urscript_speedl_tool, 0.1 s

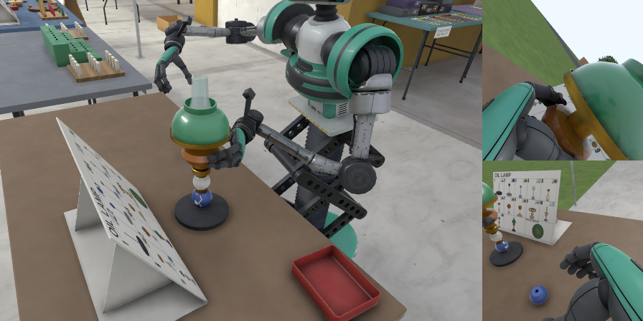R -184 413 1078, 50 72 -49, -70 0 -71, 72, tips 15 3 124, 21 90 125, 4 90 125, -12 91 122, -27 92 108. L -66 429 690, -87 0 -49, -49 0 87, 84, tips 15 6 125, 24 -92 126, 6 -94 126, -10 -43 56, -22 -42 51. Base. Camera 618, 3 55 84, 100 -5 0

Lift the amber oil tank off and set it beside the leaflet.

speedl(in_tool([0.000, 0.000, 0.000, 0.00, 0.00, 0.00]), a=5) # right
rq_move(63) # right
set_thumb([0.000, 0.000, 0.000]) # right
set_index([0.000, 0.000, 0.000]) # right
set_middle([0.000, 0.000, 0.000]) # right
set_ring([0.000, 0.000, 0.000]) # right
set_little([0.000, 0.000, 0.000]) # right
speedl(in_tool([0.001, 0.008, -0.004, 1.73, -0.01, 0.01]), a=5) # left
rq_move(72) # left
set_thumb([0.000, 0.000, 0.000]) # left
set_index([0.000, 0.000, 0.000]) # left
set_middle([0.000, 0.000, 0.000]) # left
set_ring([0.000, 0.000, 0.000]) # left
set_little([0.000, 0.000, 0.000]) # left
set_base([0.000, 0.000, 0.00])
